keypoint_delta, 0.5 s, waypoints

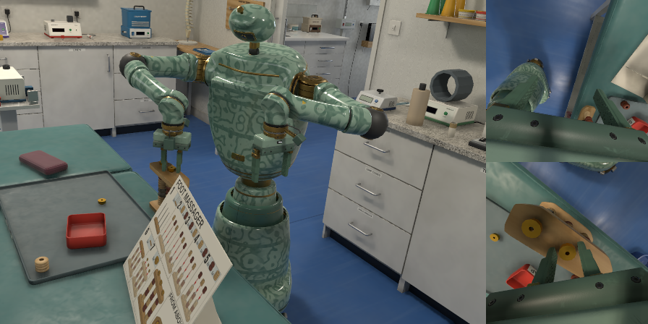R -182 590 1375, -1 100 0, 99 1 -12, 36. L 120 517 1211, 0 100 0, -83 0 -56, 95. Base. Camera 1463, 3 37 93, 100 -8 0

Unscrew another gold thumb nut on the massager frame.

R500499500534501544468500455 L500500500
